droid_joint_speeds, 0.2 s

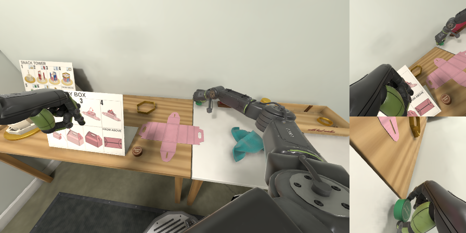R joints 66 56 -73 60 82 -29 -58, 665 -481 43, 46 -46 -76, 70 71 -1, 30, tips 15 15 125, 15 76 126, 6 44 74, -10 40 66, -21 40 59. L joints 116 61 -85 131 87 -59 42, 404 110 318, 20 -19 -96, -77 58 -27, 0, tips 21 -44 80, 18 -48 125, 6 -44 74, -10 -40 66, -22 -39 59. Torso joints 347. Base. Head -24 43. Camera 98 -35 545, 67 -30 -68, -41 -91 0

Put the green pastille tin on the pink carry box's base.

[-0.01, 0.29, -0.12, 0.98, -0.94, -0.09, 1.19, 0.86, 0.005, 0.061, -0.010, 0.010, -0.051, -0.006, 0.000, 0.000, -0.010, 0.000, 0.000, -0.006, 0.005, 0.000, -0.011, 0.00, 0.00, 0.00, 0.00, 0.00, 0.00, 0.00, 1.00, 0.000, 0.000, 0.000, 0.000, 0.000, 0.000, 0.000, 0.000, 0.000, 0.000, 0.000, 0.000, 0.000, 0.000, 0.000, 0.000, 0.000, 0.000, 0.00, 0.00, 0.00]
